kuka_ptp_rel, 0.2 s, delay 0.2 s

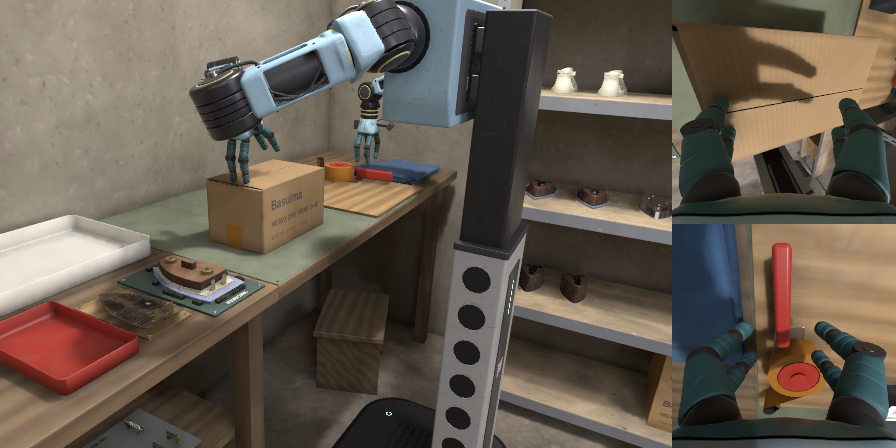R joints 72 69 -98 61 97 -65 -104, 460 -554 100, 0 0 -100, -9 100 0, 64, tips 19 -40 131, 19 40 131, -19 40 131, -19 -40 131. L joints 54 47 -62 109 82 -77 144, 444 96 200, 0 -42 -91, 0 -91 42, 112, tips 19 65 131, 19 -66 131, -19 -66 131, -19 66 131. Torso joints 798. Base. Camera -309 1059 472, 45 -83 -33, -87 -49 3

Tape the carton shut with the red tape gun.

R: PTP_REL {A1 -2.85, A2 -2.45, A3 0.24, A4 -3.59, A5 1.31, A6 2.26, A7 -1.52}
R: GRIP(32.2)
R: SET_thumb({thumb_x 0.0, thumb_y 6.4, thumb_z 0.6})
R: SET_index({index_x 0.0, index_y -4.9, index_z 0.2})
R: SET_middle({middle_x 0.0, middle_y -5.5, middle_z 0.7})
R: SET_ring({ring_x 0.0, ring_y 4.8, ring_z 0.2})
